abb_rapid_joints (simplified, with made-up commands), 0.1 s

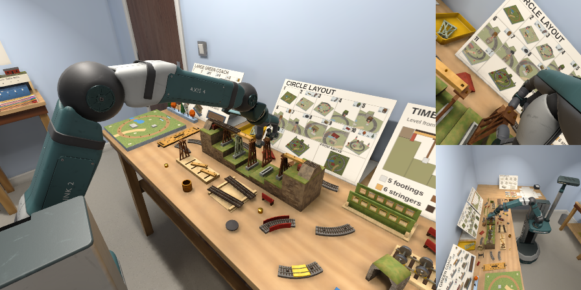R joints 84 25 87 27 -1, 146 -641 149, -1 -6 -100, 13 -99 6, 17, tips 17 24 107, 17 68 108, 6 45 63. Torso joints 537. Base. Camera -361 -154 562, 74 -43 -51, -53 -84 -7
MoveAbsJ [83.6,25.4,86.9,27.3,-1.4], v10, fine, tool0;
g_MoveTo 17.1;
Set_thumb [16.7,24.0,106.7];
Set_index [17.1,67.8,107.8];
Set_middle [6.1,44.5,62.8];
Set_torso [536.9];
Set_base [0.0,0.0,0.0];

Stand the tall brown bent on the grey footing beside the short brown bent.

MoveAbsJ [83.7,25.8,89.0,24.2,-1.4], v150, fine, tool0;
g_MoveTo 2.0;
Set_thumb [16.6,27.9,105.1];
Set_index [18.3,60.8,105.5];
Set_middle [6.1,44.5,62.7];
Set_base [-0.2,0.0,0.0];
